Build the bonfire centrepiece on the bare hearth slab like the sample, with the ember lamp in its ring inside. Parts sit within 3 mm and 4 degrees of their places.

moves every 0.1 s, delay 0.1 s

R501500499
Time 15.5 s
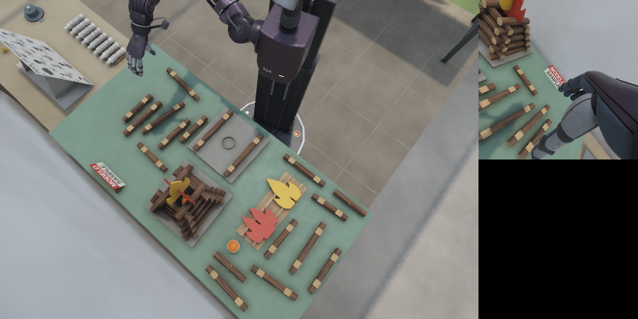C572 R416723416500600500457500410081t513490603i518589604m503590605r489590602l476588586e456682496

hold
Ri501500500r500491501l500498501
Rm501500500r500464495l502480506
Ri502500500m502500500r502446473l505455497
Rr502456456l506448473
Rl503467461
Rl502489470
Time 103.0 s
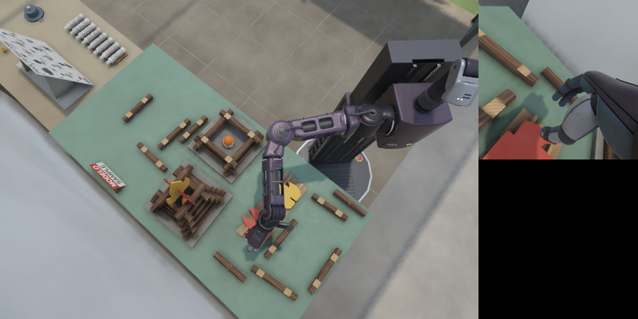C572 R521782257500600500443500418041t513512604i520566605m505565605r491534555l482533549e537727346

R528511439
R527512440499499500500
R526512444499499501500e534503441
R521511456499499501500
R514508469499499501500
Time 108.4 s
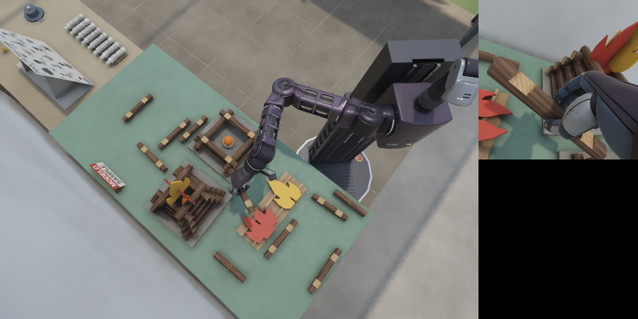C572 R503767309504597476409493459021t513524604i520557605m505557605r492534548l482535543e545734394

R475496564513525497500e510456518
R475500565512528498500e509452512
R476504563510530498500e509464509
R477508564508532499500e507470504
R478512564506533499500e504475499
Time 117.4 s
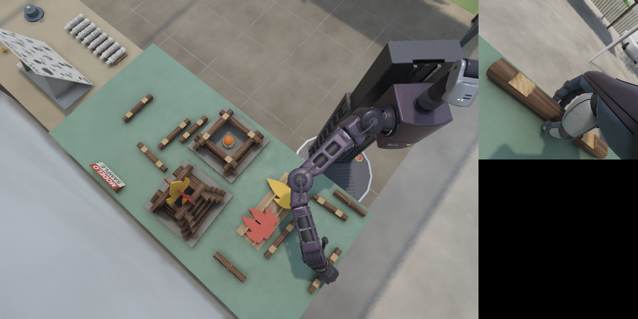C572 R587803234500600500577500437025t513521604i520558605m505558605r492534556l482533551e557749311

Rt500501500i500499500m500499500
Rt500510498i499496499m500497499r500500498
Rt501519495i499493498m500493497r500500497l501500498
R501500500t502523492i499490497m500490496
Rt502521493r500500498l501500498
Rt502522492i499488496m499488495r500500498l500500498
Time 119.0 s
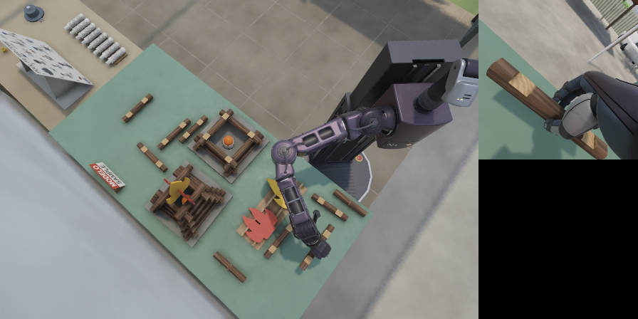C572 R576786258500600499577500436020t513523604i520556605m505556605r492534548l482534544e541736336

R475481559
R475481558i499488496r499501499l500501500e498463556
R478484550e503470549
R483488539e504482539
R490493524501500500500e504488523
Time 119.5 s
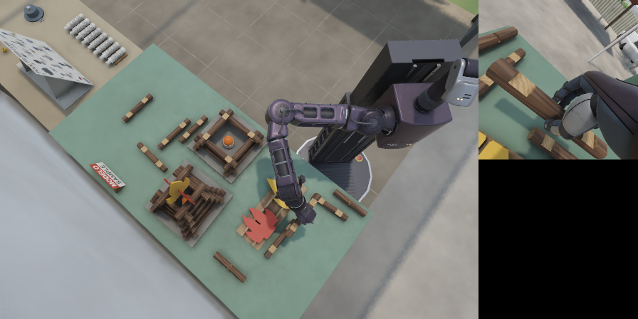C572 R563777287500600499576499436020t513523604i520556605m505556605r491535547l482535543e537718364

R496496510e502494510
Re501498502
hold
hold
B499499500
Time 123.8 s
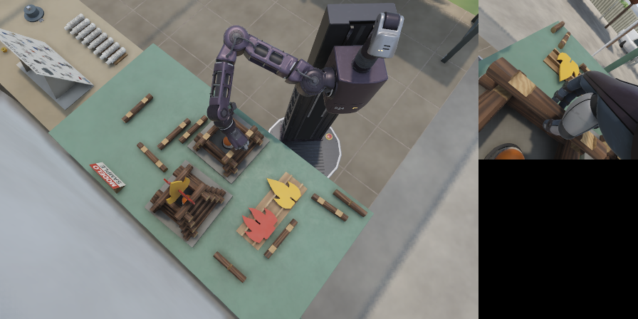C572 R503777357500600500576500435021t513522605i520556605m505556605r491536547l482535543e499710430

hold
hold
R502504500500500501500
R502509500500500503500
R502512500
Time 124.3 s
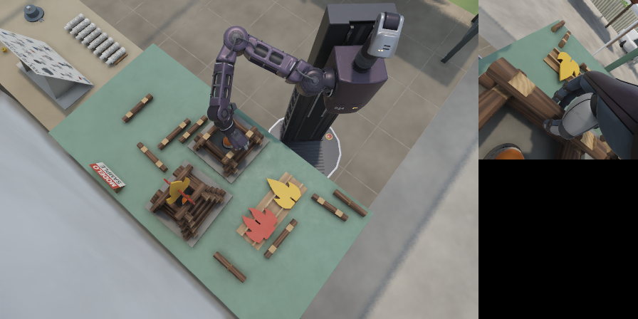C572 R503779357499600500576501435021t513522605i520556605m505556605r491536547l482535543e499710429

R502510500
R502506500
R501502499
Rt502523491i498489497
hold
hold
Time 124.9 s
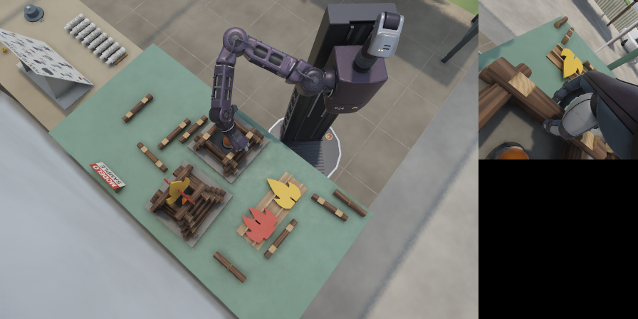C572 R503782357498600500576502435020t513522605i520555605m505555605r491536547l482535543e499710429

R501499499t501512497i499495499m500495498
Rt500500501i501500500m500499500
R501499499t500498500i500502500m500502500
Rt500496500i500504500m500504500
R501499500t500491500i500510500m500510500r500500501l500500501
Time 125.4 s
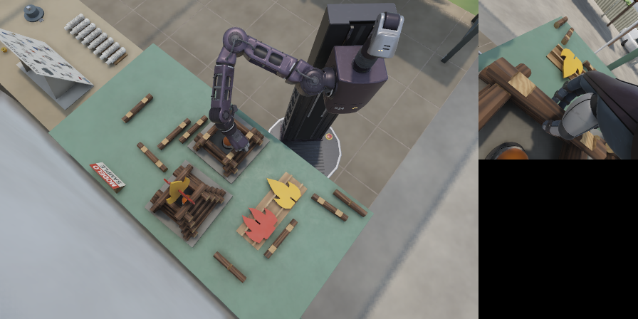C572 R503782357498600500576502435025t513520605i520557605m505557605r491536547l482535543e499710429

Rt500492500i500508500r500500503l500498504
Rt500495500i500505500m500505500r500498505l500499503
Rr500499503l501498504
R501498499r500498503l501499503
R501487499r500499503
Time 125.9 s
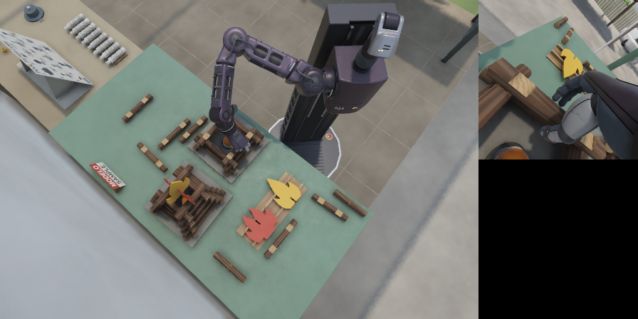C572 R503782357498600500576502435040t513513605i520566605m505566605r491535551l482534547e499710429

R502474497
R506467489l500500501
R511468477t499501500r500500502l500500501
R518481459
R524495446r500500501
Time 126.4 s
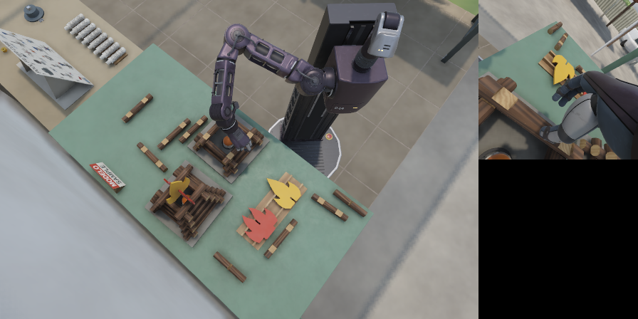C572 R505770353497600500576502435041t513512605i520566605m505566605r492534555l482533549e499708428

R527508438500501499500
R528513438
R529516439
R529517439
R528517438
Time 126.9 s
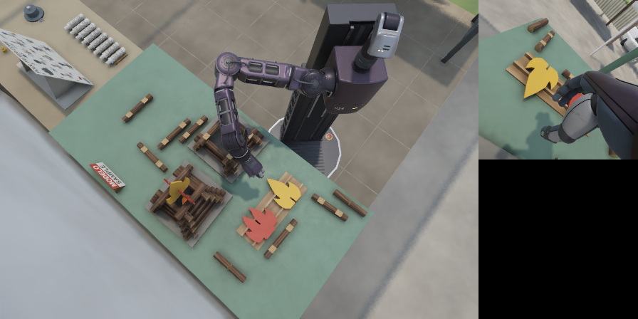C572 R519773322499600501576502435040t512513605i520566605m505566605r492534556l482533550e491722396

R528517439499501500500
R528516439
R528516439
R528516439499500500500
R528517440e533522442
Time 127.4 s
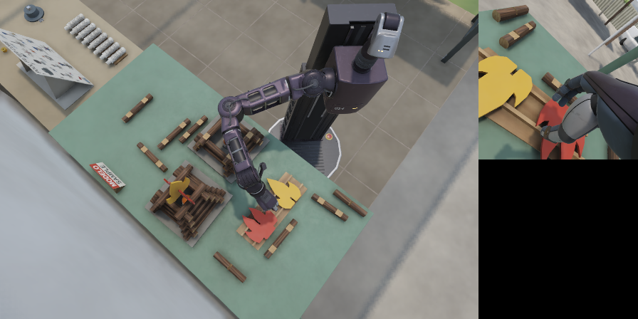C572 R532782292500600501575501434040t512513605i520566605m505566605r492534556l482533550e499742366

R527517441
R525517445499501501500
R520516457
R514513471
R507508486
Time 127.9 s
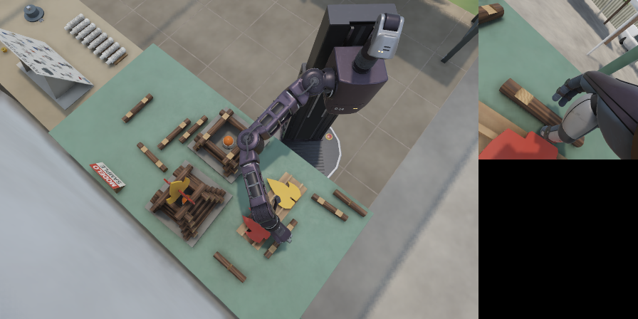C572 R543790267501600502575501434040t512513605i520566605m505566605r492534556l482533550e515748346

hold
hold
hold
hold
hold
hold
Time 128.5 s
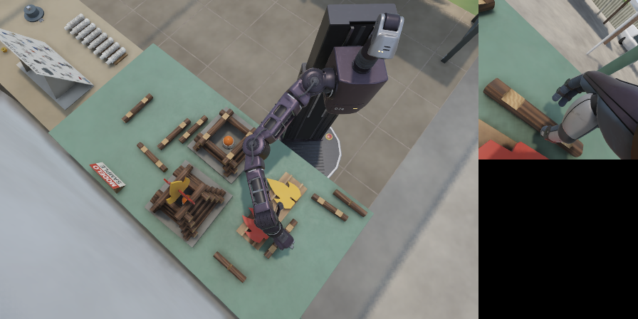C572 R545792263500600500575500433040t512513605i520566605m505566605r492534556l482533550e518749342

hold
R500499502
hold
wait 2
R501509501t500501500
R501520501499499500500t501507499i500497500m500497499r500500499
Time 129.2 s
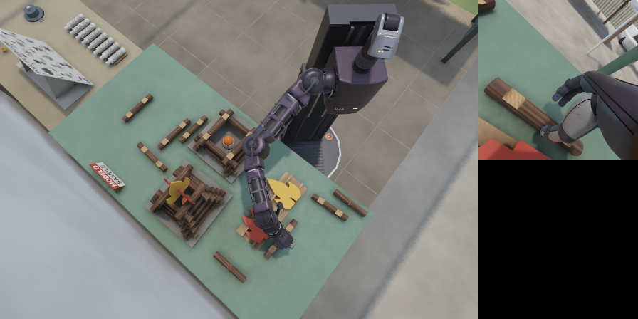C572 R545792264500600500575500433040t512513605i520566605m505566605r492534556l482533550e518749343

R501525501t500503500m500497500r500501500
R501522501t501507499i500496499m500496499r500500499
R501515501t500503500i500495500m500496500r500500501
R501508501t500504500m500496500
Ri500496501m500496501
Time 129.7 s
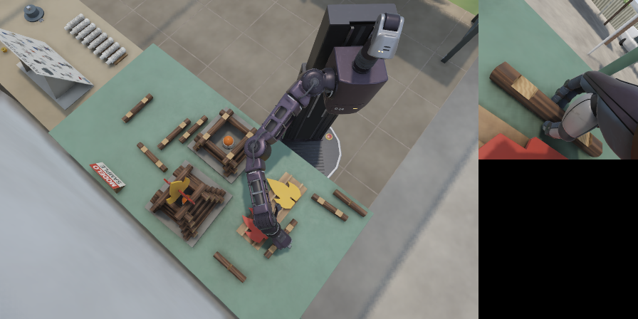C572 R545802264500600500575500434028t513520604i520560605m505561605r492534555l482533550e520753343

Rt500503500i500495500m500496500
Rt500503500i500494500m500495500
Rt500499500i500499500m500497500
Rt500508498i499496499m500497499r500500499
Rt501518495i499492497m500494497r500500497l500500498
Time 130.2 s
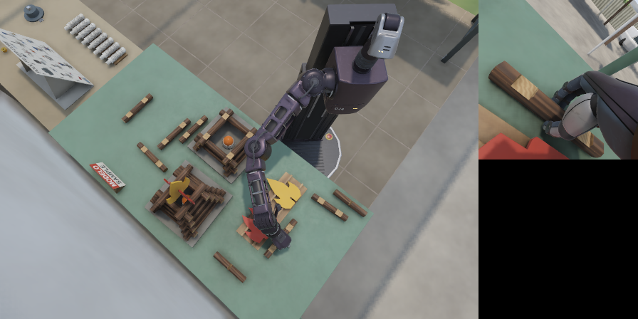C572 R545803264500600500575500434024t513520605i520557606m505556606r492534556l482533550e520754343

Rt502524492i499489496m499491496l501500498
hold
Ri498488497m499490496r500500498l501501498
Rr500500498
R501497501r500500498l500500498
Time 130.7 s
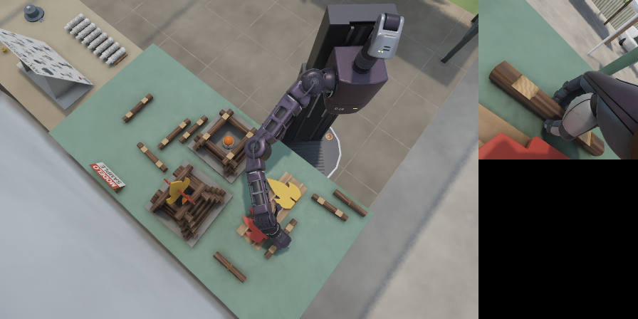C572 R545803264500600500575500434021t513523604i520556605m505556605r492534552l483533547e520754343

R501485501
R500471502500501500500i499488496r500500498l500500498
R497453506500503500500
R492444514500506500500e476474514
R482444527500513500500r500501498l500501498
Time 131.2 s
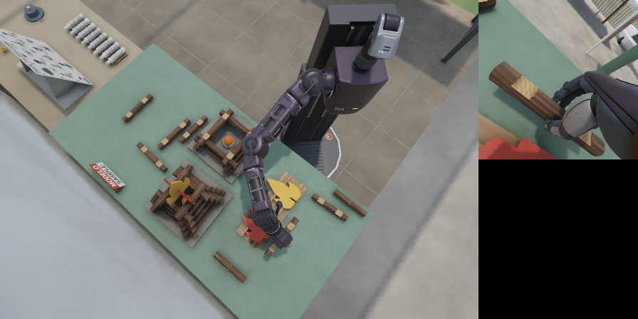C572 R543787266500600499572500431021t512523604i520556605m505556605r492534550l482534545e514747346

R474454540500518500500
R467469550500523500500
R463481555501526500500
R462490557501527499500r500501499l500501500
R461492558500527499500
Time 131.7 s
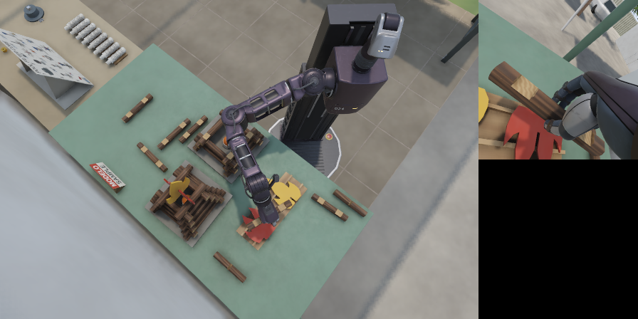C572 R528772286499600499545500411021t512523604i520556605m505556605r492534548l482535543e498738366

R462493558500527500500
R462493558501527500500
R461494558501527500500
R461494558501528500500e506461564
R462493558501527500500
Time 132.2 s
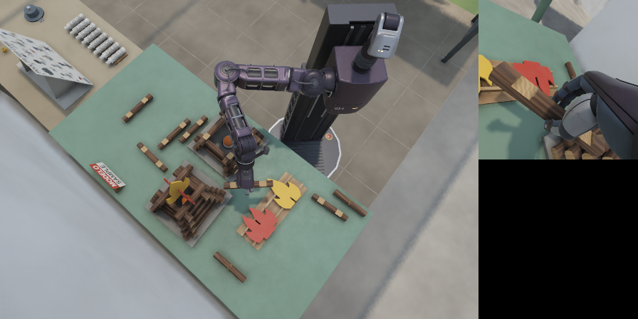C572 R507769318499600499495499400021t512523604i520556605m505556605r492535547l482535543e492716406

R462493557501527500500
R461494556501527500500
R461495556500527500500
R463500555500526500500e524485542
R466505551501525500500e521492536
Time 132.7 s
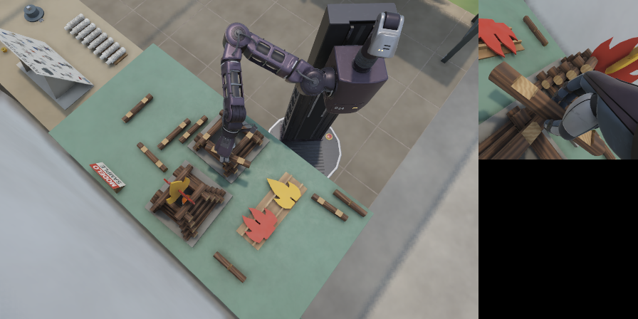C572 R487767346500600499450499413021t512523604i520556605m505556605r492535547l482535543e502704432

R474513537501519500500e512501522
R485517522501511500500
R494513508
R499505502501501501500
hold
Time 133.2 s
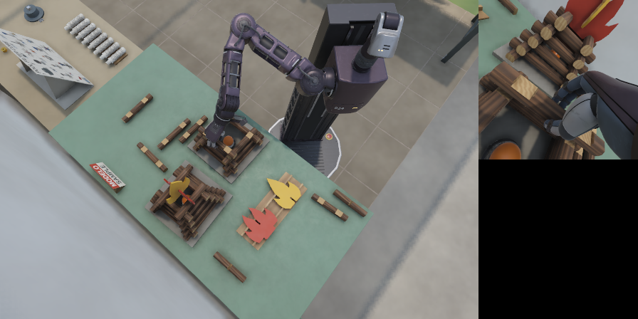C572 R479772357500600500435500424021t512523604i520556605m505556605r492535547l482535543e505704438

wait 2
R501500499
hold
R501500498
R501500497
hold
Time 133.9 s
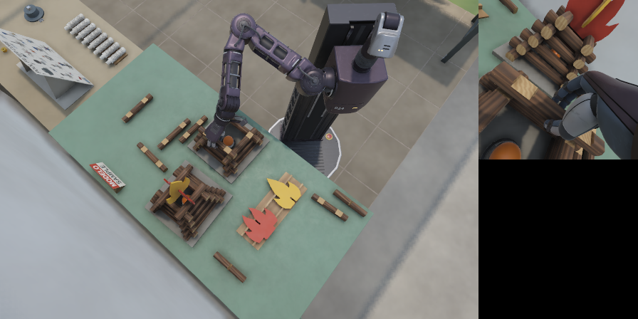C572 R479772357499600500435500424021t512523604i520556605m505556605r492535547l482535543e505705438

hold
hold
R502505499500501499500t504522492i498488496r499501499
R503510498499502499500
R503513498499502499500
R502512498
